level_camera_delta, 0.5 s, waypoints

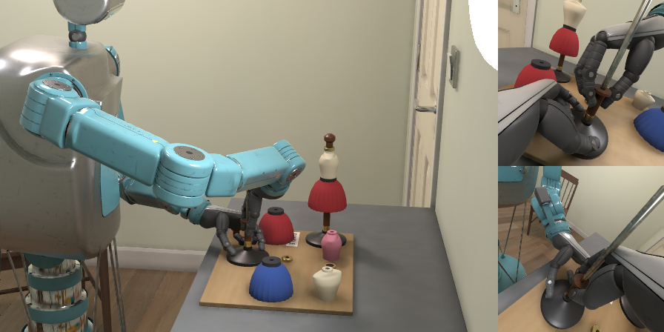R 4 642 1646, -24 97 0, -8 -2 100, 8, tips 15 36 124, 24 58 124, 6 59 124. L 0 692 1652, 37 49 -79, -91 1 -42, 35, tips 15 -12 124, 15 -81 126, 6 -43 74. Base. Camera 1504, 0 29 96, 100 -1 0

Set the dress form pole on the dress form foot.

R497502500500595500492t502515495i498493497m500493497 L500506501501500500496t492497500i500502499m500500500 B500500500
